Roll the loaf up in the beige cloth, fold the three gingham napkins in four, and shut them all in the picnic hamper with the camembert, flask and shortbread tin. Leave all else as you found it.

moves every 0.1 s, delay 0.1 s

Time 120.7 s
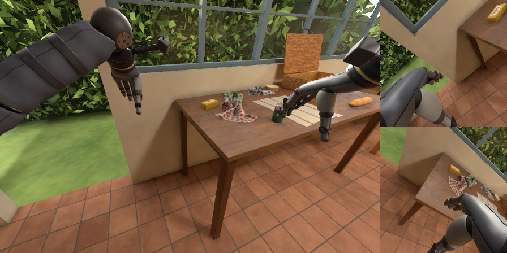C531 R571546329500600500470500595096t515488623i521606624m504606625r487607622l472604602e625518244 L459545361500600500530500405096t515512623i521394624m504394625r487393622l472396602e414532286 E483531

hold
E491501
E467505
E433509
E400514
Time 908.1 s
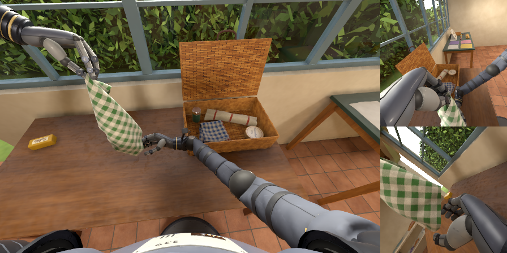C552 R448644331422496437437500578042t515518624i521576625m504575625r488576621l472578609e544618283 L435555335541585468419518445000t515460626i522447626m504447627r488453622l472451609e370549271 E500552

R490498491e500502498
R492498493e501501499
R495499495e501500500
R497499498
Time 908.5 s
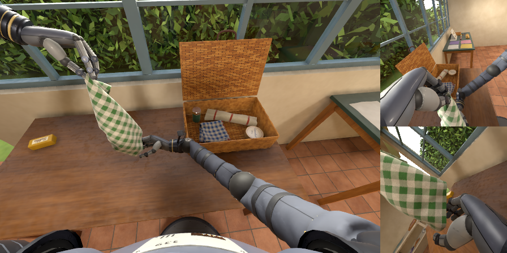C552 R444644327422496438438500578042t515518624i521576625m504575625r488576621l472578609e544619282 L435555335541585468419518445000t515460626i522447626m504447627r488453622l472451609e371549271 E500552

hold
R500500500
hold
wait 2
R500499498t500506500i500496500m500495500r500495500l500494500
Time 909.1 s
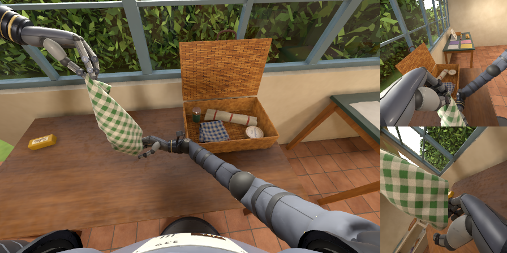C552 R443644327422496438438500578042t515518624i521576625m504575625r488576621l472578609e544619282 L435555335541585468419518445000t515460626i522447626m504447627r488453622l472451609e370549271 E500552

R500498497
Rt500506500i500496500m500495500r500495500l500495500e505501501
R501499499t500505500i500496500m500495500r500495500l500495500
R501499500t500504500i500496500m500495500r500495500l500495500
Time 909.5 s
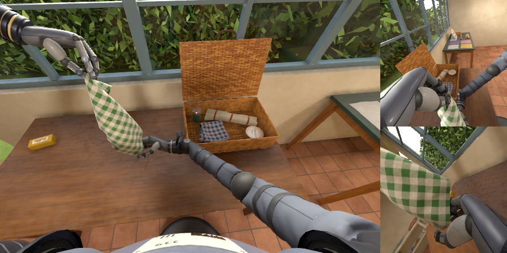C552 R443643326422496438438500578031t515525624i521571625m504570625r488570621l472571609e545619282 L435555335541585468419518445000t515460626i522447626m504447627r488453622l472451609e371549271 E500552

Rt500504500i500496500m500495500r500495500l500495500
Rt500504500i500496500m500495500r500495500l500495500
Rt500505500i500496500m500495500r500495500l500495500
Rt500504500i500496500m500495500r500495500l500495500
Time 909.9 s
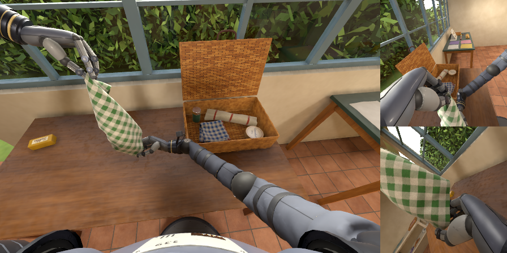C552 R443643326422496438438500578020t515530625i521566625m504563625r488564621l472565609e546619282 L435555335541585468419518445000t515460626i522447626m504447627r488453622l472451609e371549271 E500552

Rt500505500i500496500m500495500r500495500l501495500
Rt500505500i500496500m500495500r500495500l501495500
Rt500505500i500496500m500495500r500495500l500495500
Rt500505500i500496500m500495500r500495500l500495500
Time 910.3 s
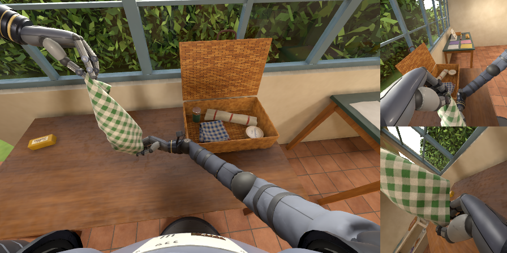C552 R443643326422496438438500578009t515536625i521561625m504557625r488557622l473558609e546619282 L435555335541585468419518445000t515460626i522447626m504447627r488453622l472451609e371549271 E500552

Rt500505500i500496500m500495500r500495500l500495500
Rt500505500i500496500m500495500r500495500l500495500
Rt500506500i500496500m500494500r500495500l500495500
Rt500506500i500495500m500495500r500495500
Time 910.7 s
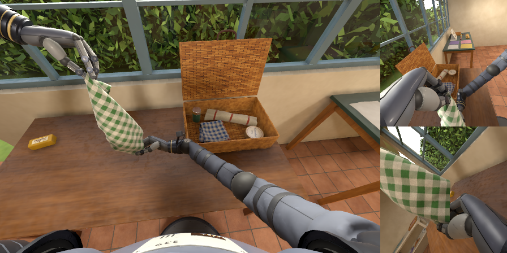C552 R443643326422496438438500578000t515541625i521556625m504551626r488551622l472552609e546619282 L435555335541585468419518445000t515460626i522447626m504447627r488453622l472451609e371549271 E500552

Rt500506499i500495500
Rt500504499i500494500
Rt499503498i500493498
Rt500507498i499496499
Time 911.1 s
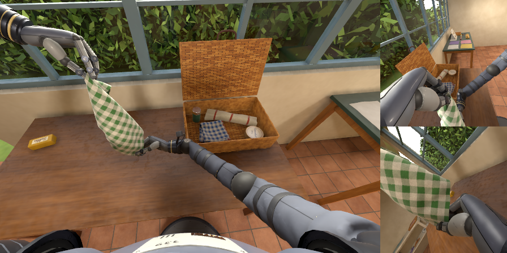C552 R443643326422496438438500578000t516541626i522554626m504550627r488547622l472549609e546619282 L435555335541585468419518445000t515460626i522447626m504447627r488453622l472451609e371549271 E500552

Rt500517495i499494497m501495497
Rt501525492i498490496m501493496
Rt502528490i499487495m501491496
Rm501491495
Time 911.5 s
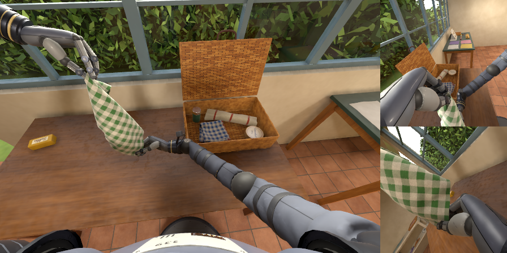C552 R443643326422496438438500578000t516543626i521554626m504550627r488547622l472549609e546619282 L435555335541585468419518445000t515460626i522447626m504447627r488453622l472451609e371549271 E500552

hold
Ri497486494
hold
Rm500491495
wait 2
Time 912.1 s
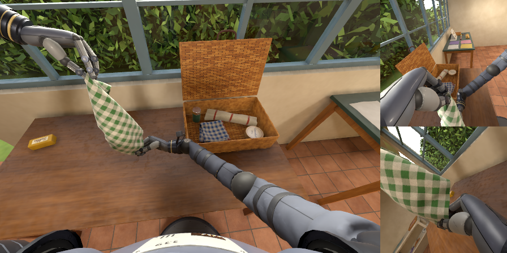C552 R443643326422496438438500578000t516545625i523555627m504550627r488547622l472549609e546619282 L435555335541585468419518445000t515460626i522447626m504447627r488453622l472451609e371549271 E500552

hold
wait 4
R501500500 L500500500
R507500500501501498500e512500502 L498502500499499500500
R515499501503501496500e523501502 L496505499499498499500
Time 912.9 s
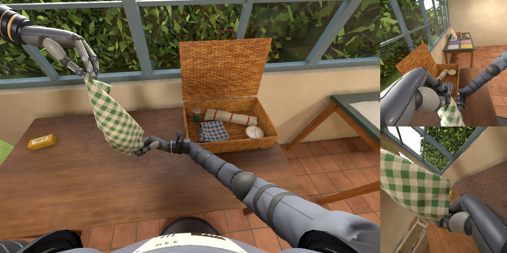C552 R444643326422497438438500578000t516546625i522555627m503547625r488547622l472549609e546619282 L435555335541585468419518444000t515460626i522447626m504447627r488453622l472451609e371549271 E500552

R521498502504501495500e530502502 L495508499
R523497501504501494500e532501502 L495509499499498499500
R525496502504501493500 L493510499499497499500
R526494502504502492500 L492511499499497499500
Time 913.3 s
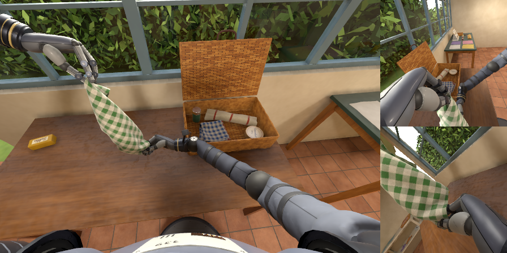C552 R452642327421507439439501579000t516546625i522555627m503547625r488547622l472549609e558620283 L432558335543584468421518441000t515460626i522447626m504447627r488453622l472451609e369550268 E500552

R527492502505502491500 L491512499499497499500
R528489502505502491500 L490513498499497498500
R528486503506502490500 L490514498498497498500
R527485503506501490500 L490514499498497499500
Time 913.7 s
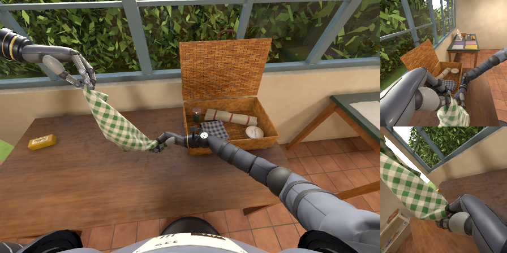C552 R464639328421522443442503581000t516546625i522556627m503546625r488547622l472549609e574616285 L428564334547583468424519438000t515460626i522447626m504447627r488453622l472451609e368552264 E500552

R526482504506501489500e538468517 L489515499499496499500
R524480504506502489500e536461520 L488516499499496498500
R522477504507502489500e533456520 L488516498498496498500
R520475503507502488500e528452520 L488516498498496498500
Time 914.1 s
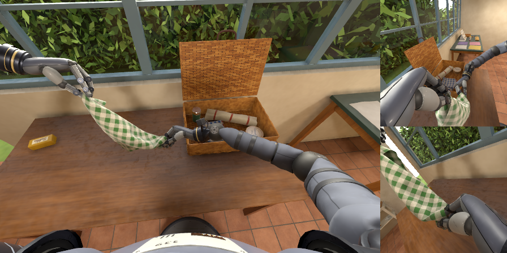C552 R475632330424540448445505583000t516546625i522556627m503546625r488547622l472549609e591603292 L424570334550581469428519433000t515460626i522447626m504447627r488453622l472451609e366553259 E500552

R518472504507502487500 L488517498498496498500
R515471504507502488500 L487517499498496498500
R511470504507502488500 L487517499498496498500
R507469503507502487500 L487517498499496499500
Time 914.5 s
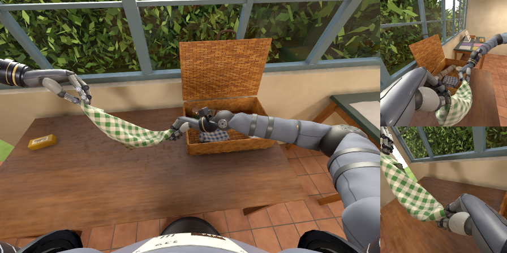C552 R483621331432558456449505586000t516547625i523556627m503546625r488547622l472549609e601582300 L419578333555578470433519428000t515460626i522447626m504447627r488453622l472451609e365554255 E500552

R504468503507503487500 L487517498499495499500
R501467503507503487500 L488517498498495498500
R498467504507502487500 L488517498498496498500
R495468504507502488500e487469513 L488517499498496498500
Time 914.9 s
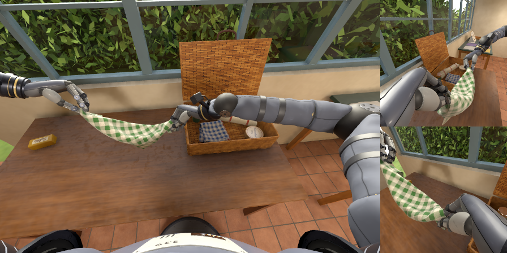C552 R485608333443575466453505588000t516547625i523556627m503546625r488547622l472549609e602567305 L413585333559576472439519423000t515460626i522447626m504447627r488453622l472451609e364555252 E500552

R492469503507502488500 L488517499498496498500
R489470502506502488500 L488516499499496498500
R487471502506502489500 L488515498499496499500
R485472502506502489500 L489515498499496499500
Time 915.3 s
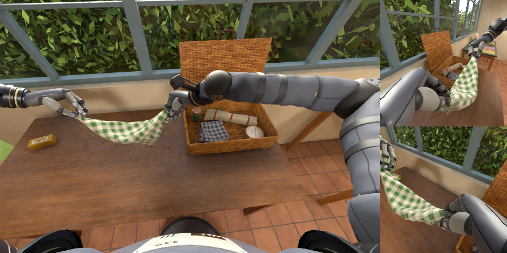C552 R482595335456587475457504590000t516547625i523556627m503545625r488547622l472549609e595554310 L408592332562574474444519420000t515460626i522447626m504447627r488453622l472451609e364555249 E500552

R484474501506502490500 L490514498498497498500
R482476501506502490500 L491513499498497498500
R482478501505502491500 L492512499499497499500
R482480501505502491500m501496498e469472504 L492512499499497499500
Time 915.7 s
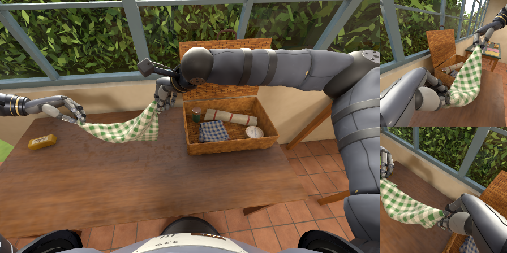C552 R475585336470594485460502592000t516547625i523557627m504545624r488547622l472549609e583542314 L404598332565571475448518416000t515460626i522447626m504447627r488453622l472451609e364556248 E500552

R482482501505502492500 L493511499499497499500
R483485500504501493500 L493509499499498499500
R485488500503501494500 L494508499499498499500
R487490501503501495500 L496506499
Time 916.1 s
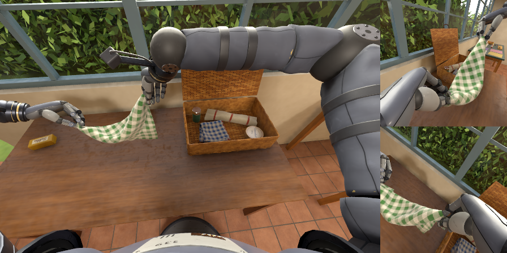C552 R468578337480598491462501593000t517547625i523557627m504545625r488547622l472549609e570533316 L401602332568570477452518414000t515460626i522447626m504447627r488453622l472451609e364556248 E500552

R493493501 L498503500500499500500
hold
R501499500
hold
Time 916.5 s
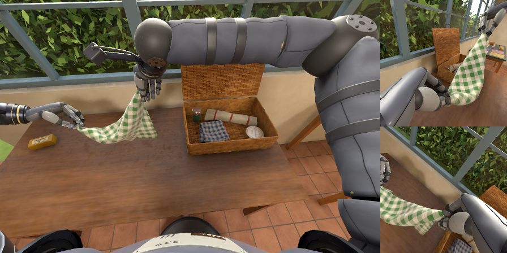C552 R465576337484598493463500593000t517547625i523557627m504545625r488547622l472549609e564529315 L400604331568570477453518414000t515460626i522447626m504447627r488453622l472451609e364557247 E500552

hold
hold
hold
hold
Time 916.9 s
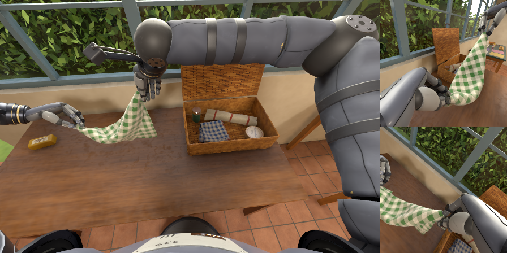C552 R465576337483598493463500593000t517547625i523557627m504545625r488547622l472549609e564530315 L400604331568570477453518414000t515460626i522447626m504447627r488453622l472451609e364557247 E500552

hold
hold
hold
hold
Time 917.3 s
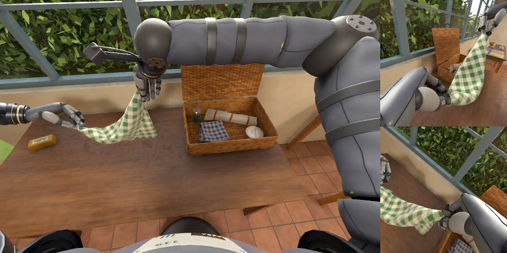C552 R465576337483598493463500593000t517547625i523557627m504545625r488547622l472549609e564530315 L400603331568570477453518414000t515460626i522447626m504447627r488453622l472451609e364557247 E500552

hold
hold
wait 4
R500500500 Lt502478491i498512495m500506496r500499500l500499500
R499500500 Lt501493497i499500499m500495499r499488501l498492501
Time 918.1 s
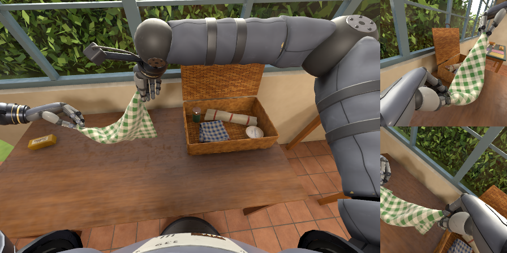C552 R465576337483598493463500593000t517547625i523557627m504545625r488547622l472549609e564530315 L400604331568570477453518414000t515460626i522447626m504447627r488453622l472451609e364557247 E500552

Lt500515499i499484500m500485499r499479501l498478502
R499500500 Lt500525500i499478500m500477500r499472500l500471500
R499500500 Lt500527500i500481500m500481500r501480499
R499500500 Lt500515499i500487499m500488499r501488499l502490498
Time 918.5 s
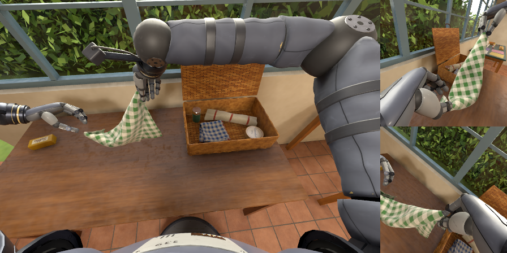C552 R465576337483598493463500593000t517547625i523557627m504545625r488547622l472549609e564530315 L400604331568570477453518414032t515476625i521430626m504428626r486428623l471425611e364557247 E500552

R499500500 L499501499l501496499
R499500500 L498501498t500501500m500498500
R498500500 L497502498
L496502497
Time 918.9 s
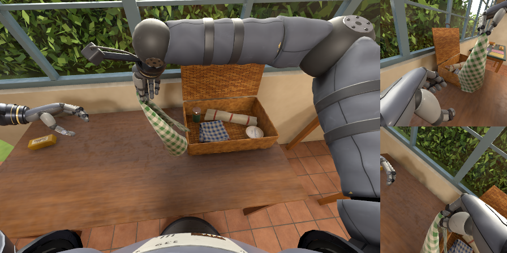C552 R464576337483598493463500593000t517547625i523557627m504545625r488547622l472549609e563530316 L399604331568570477453518414050t515486624i521421625m504421625r487420622l472419609e364557247 E500552

R499500501 L495503496
R499501501 L494503496
L495503496
R499500500 L495503496
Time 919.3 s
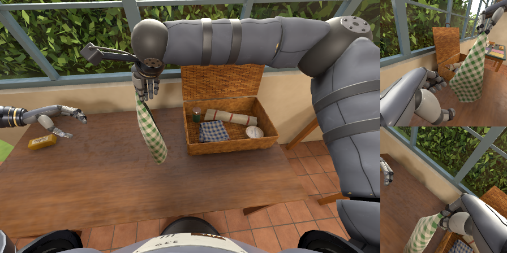C552 R463576337483598493463500593000t517547625i523557627m504545625r488547622l472549609e563530316 L397605330568570477453518414050t515486625i521421625m504421625r487420622l472419609e364556247 E500552

L495502497
R499500500 L496501498
R499500501
R499500501 L500500499
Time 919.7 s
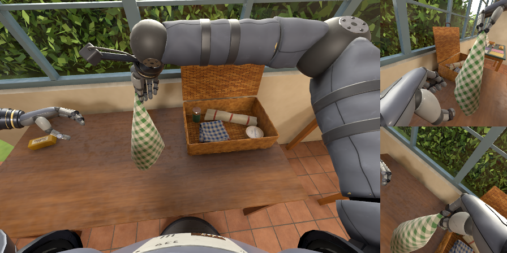C552 R463576338483598493463500593000t517547625i523557627m504545625r488547622l472549609e562530316 L395606329568570477453518414050t515486625i521421625m504421625r487420622l472419609e364556246 E500552

hold
hold
hold
hold
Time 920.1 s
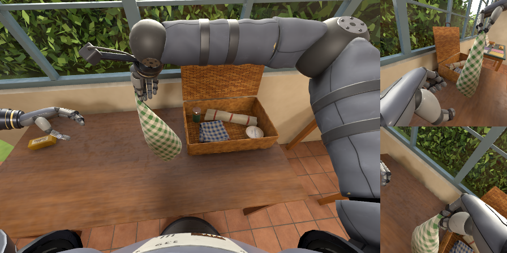C552 R463576338483598493463500593000t517547625i523557627m504545625r488547622l472549609e562530316 L395606328568570477453518414050t515486625i521421625m504421625r487420622l472419609e363556246 E500552

hold
R501500499
hold
hold
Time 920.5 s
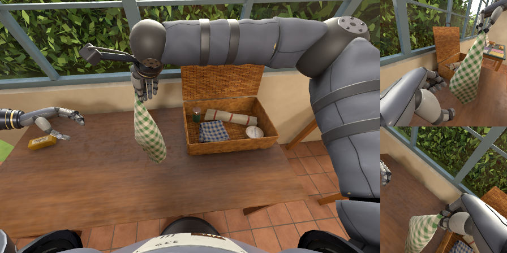C552 R463576338483598493463500593000t517547625i523557627m504545625r488547622l472549609e562530316 L395606328568570477453518414050t515486625i521421625m504421625r487420622l472419609e363556246 E500552

hold
hold
hold
hold
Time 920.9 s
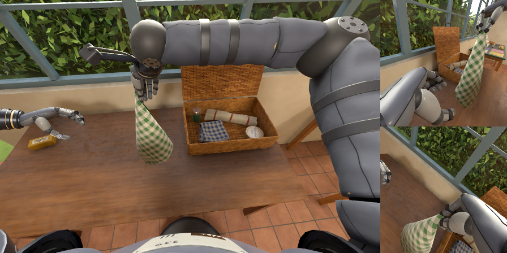C552 R463576338483598493463500593000t517547625i523557627m504545625r488547622l472549609e562530316 L395606328568570477453518414050t515486625i521421625m504421625r487420622l472419609e363556246 E500552

hold
hold
hold
hold
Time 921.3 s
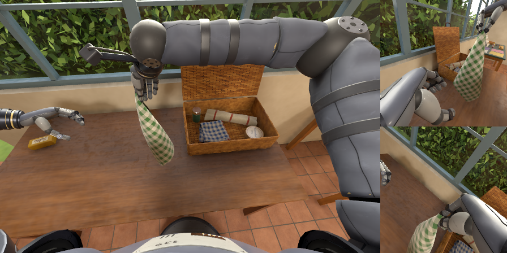C552 R463576338483598493463500593000t517547625i523557627m504545625r488547622l472549609e562530316 L395606328568570477453518414050t515486625i521421625m504421625r487420622l472419609e363556246 E500552

hold
hold
hold
hold
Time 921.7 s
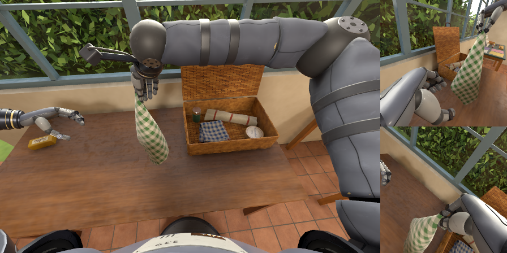C552 R463576338483598493463500593000t517547625i523557627m504545625r488547622l472549609e562530316 L395606328568570477453518414050t515486625i521421625m504421625r487420622l472419609e363556246 E500552

hold
hold
hold
hold
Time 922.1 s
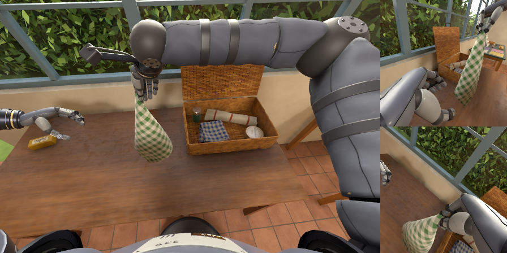C552 R463576338483598493463500593000t517547625i523557627m504545625r488547622l472549609e562530316 L395606328568570477453518414050t515486625i521421625m504421625r487420622l472419609e363556246 E500552

hold
hold
hold
hold
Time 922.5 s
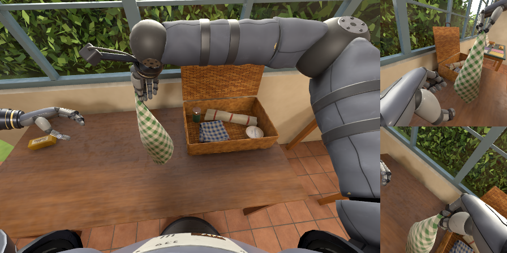C552 R463576338483598493463500593000t517547625i523557627m504545625r488547622l472549609e562530316 L395606328568570477453518414050t515486625i521421625m504421625r487420622l472419609e363556246 E500552

hold
hold
hold
hold
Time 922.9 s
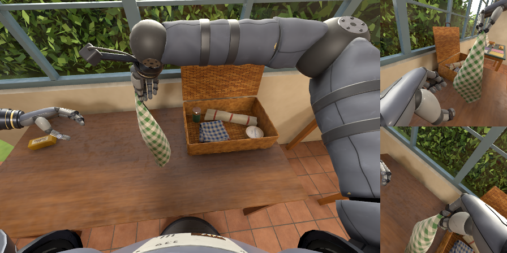C552 R463576338483598493463500593000t517547625i523557627m504545625r488547622l472549609e562530316 L395606328568570477453518414050t515486625i521421625m504421625r487420622l472419609e363556246 E500552

hold
hold
hold
hold
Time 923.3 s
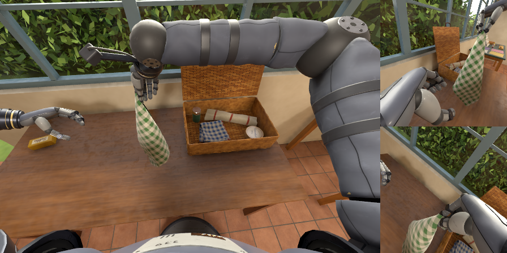C552 R463576338483598493463500593000t517547625i523557627m504545625r488547622l472549609e562530316 L395606328568570477453518414050t515486625i521421625m504421625r487420622l472419609e363556246 E500552

hold
hold
hold
hold
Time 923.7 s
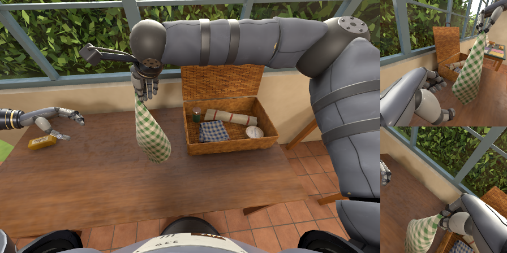C552 R463576338483598493463500593000t517547625i523557627m504545625r488547622l472549609e562530316 L395606328568570477453518414050t515486625i521421625m504421625r487420622l472419609e363556246 E500552

hold
hold
hold
hold
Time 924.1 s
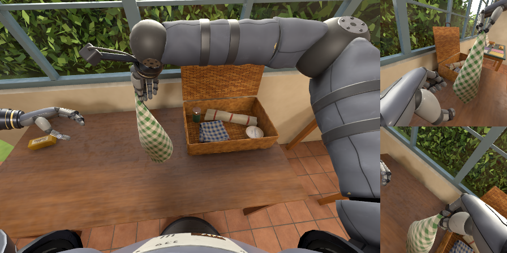C552 R463576338483598493463500593000t517547625i523557627m504545625r488547622l472549609e562530316 L395606328568570477453518414050t515486625i521421625m504421625r487420622l472419609e363556246 E500552

hold
hold
hold
hold
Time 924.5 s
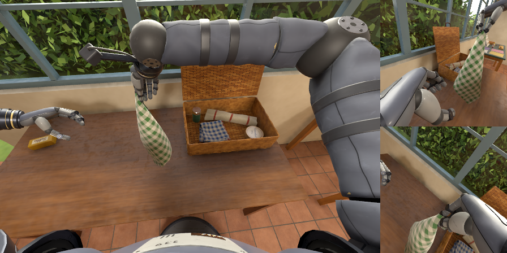C552 R463576338483598493463500593000t517547625i523557627m504545625r488547622l472549609e562530316 L395606328568570477453518414050t515486625i521421625m504421625r487420622l472419609e363556246 E500552

hold
hold
hold
hold
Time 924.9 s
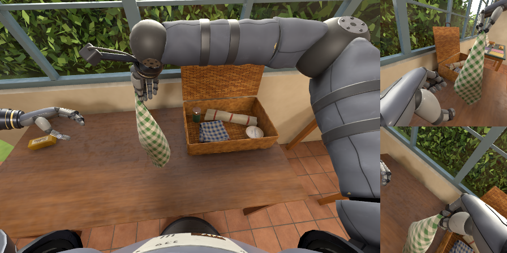C552 R463576338483598493463500593000t517547625i523557627m504545625r488547622l472549609e562530316 L395606328568570477453518414050t515486625i521421625m504421625r487420622l472419609e363556246 E500552

hold
hold
hold
hold
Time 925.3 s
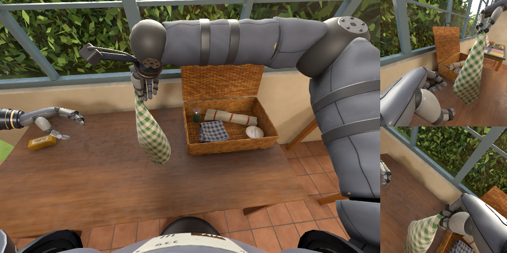C552 R463576338483598493463500593000t517547625i523557627m504545625r488547622l472549609e562530316 L395606328568570477453518414050t515486625i521421625m504421625r487420622l472419609e363556246 E500552

hold
hold
hold
hold
